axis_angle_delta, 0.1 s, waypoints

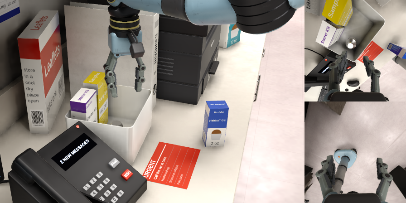R 516 -241 215, 0 0 -100, 0 -100 0, 104. L 345 680 180, 0 -1 -100, -4 -100 1, 46. Camera -493 911 634, 82 -29 -49, -32 -95 3

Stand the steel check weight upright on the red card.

right position: 0.0 0.0 0.0
left position: 0.2 2.3 -2.4; rotation: 0.62 -0.45 -0.65 0.6
